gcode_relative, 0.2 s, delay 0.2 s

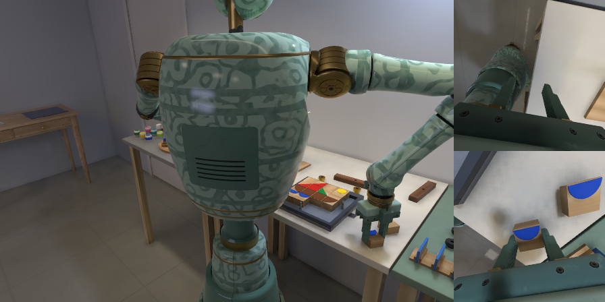R 44 -405 27, 0 -1 -100, 42 -91 1, 43. L 273 125 86, 1 1 -100, 81 -58 1, 49. Base. Camera -774 -186 628, 89 25 -38, 25 -97 -4

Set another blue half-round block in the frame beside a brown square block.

T1 G91 G1 X2.7 Y2.4 Z24.5 A0.0 B0.3 C-0.5 S33.1
T2 G91 G1 X0.0 Y0.0 Z0.0 A0.0 B0.0 C0.0 S49.5
